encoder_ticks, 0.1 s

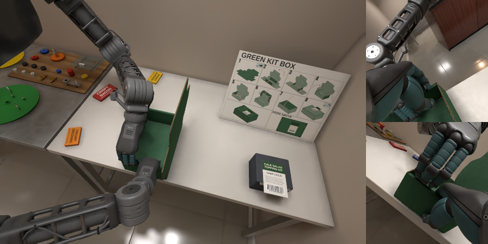R joints 30 32 -48 81 90 -66 -77, 479 -99 819, -1 18 -98, -11 98 18, 4, tips 16 43 122, 22 63 125, 4 62 124, -12 61 121. L joints 27 12 -49 99 49 -76 -35, 412 -75 892, 1 1 -100, -3 100 1, 22, tips 15 -27 124, 22 -63 124, 4 -65 124, -12 -67 122. Torso joints 418. Base. Camera 617 -319 1455, -10 60 -79, 97 24 7
2395,2417,1504,2969,3070,1297,1172,4,16,43,122,22,63,125,4,62,124,-12,61,121,2351,2187,1489,3177,2607,1178,1654,22,15,-27,124,22,-63,124,4,-65,124,-12,-67,122,418,0,0,2048

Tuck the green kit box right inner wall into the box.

2394,2418,1505,2971,3072,1298,1172,0,18,52,118,21,53,121,5,56,122,-12,60,120,2347,2191,1482,3169,2596,1179,1651,27,15,-27,124,21,-70,127,4,-68,126,-12,-67,122,417,0,0,2048
